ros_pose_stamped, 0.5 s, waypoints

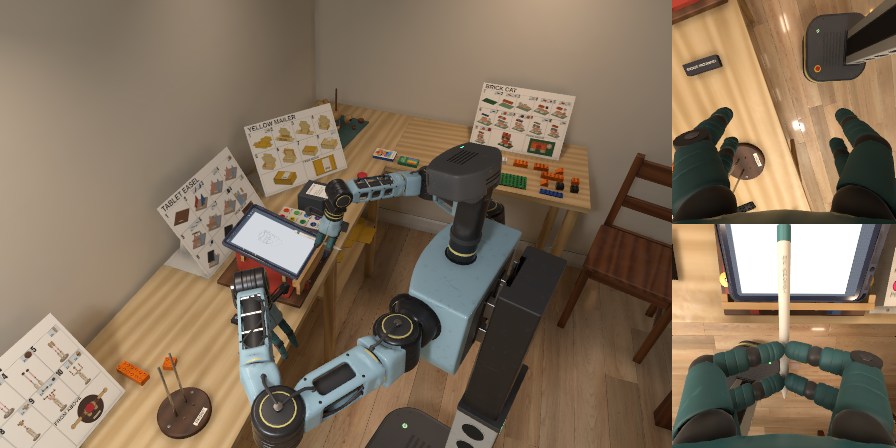R 518 -136 172, 18 5 -98, 27 -96 0, 0, tips 19 -7 108, 19 8 109, -19 8 109, -19 -7 108. L 392 268 232, -1 -17 -98, -100 7 0, 107, tips 19 61 131, 19 -61 131, -19 -61 131, -19 62 131. Base. Camera -161 798 1212, 44 -64 -64, -82 -57 1
right_pose: {position: {x: 0.5176, y: -0.1359, z: 0.1718}, orientation: {x: -0.987, y: -0.134, z: -0.092, w: 0.011}}
right_gripper: {position: 0.0000}
right_thumb: {thumb_x: 0.0186, thumb_y: -0.0071, thumb_z: 0.1082}
right_index: {index_x: 0.0186, index_y: 0.0081, index_z: 0.1087}
right_middle: {middle_x: -0.0186, middle_y: 0.0080, middle_z: 0.1089}
right_ring: {ring_x: -0.0186, ring_y: -0.0073, ring_z: 0.1083}
left_pose: {position: {x: 0.3919, y: 0.2685, z: 0.2324}, orientation: {x: 0.680, y: -0.728, z: 0.061, w: 0.063}}
left_gripper: {position: 0.1067}
left_thumb: {thumb_x: 0.0186, thumb_y: 0.0615, thumb_z: 0.1308}
left_index: {index_x: 0.0186, index_y: -0.0614, index_z: 0.1308}
left_middle: {middle_x: -0.0186, middle_y: -0.0612, middle_z: 0.1308}
left_ring: {ring_x: -0.0186, ring_y: 0.0618, ring_z: 0.1310}
base: {forward: 0.0000, left: 0.0000, turn_left: 0.000}

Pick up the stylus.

right_pose: {position: {x: 0.5698, y: -0.1407, z: 0.1372}, orientation: {x: -0.987, y: -0.133, z: -0.091, w: 0.011}}
right_thumb: {thumb_x: 0.0186, thumb_y: 0.0049, thumb_z: 0.0982}
right_index: {index_x: 0.0186, index_y: -0.0099, index_z: 0.0898}
right_middle: {middle_x: -0.0186, middle_y: -0.0110, middle_z: 0.0899}
right_ring: {ring_x: -0.0186, ring_y: 0.0097, ring_z: 0.0923}
left_pose: {position: {x: 0.3929, y: 0.2685, z: 0.2320}, orientation: {x: 0.680, y: -0.728, z: 0.060, w: 0.064}}
left_gripper: {position: 0.1073}
left_thumb: {thumb_x: 0.0183, thumb_y: 0.0615, thumb_z: 0.1306}
left_middle: {middle_x: -0.0186, middle_y: -0.0612, middle_z: 0.1309}
left_ring: {ring_x: -0.0186, ring_y: 0.0620, ring_z: 0.1310}
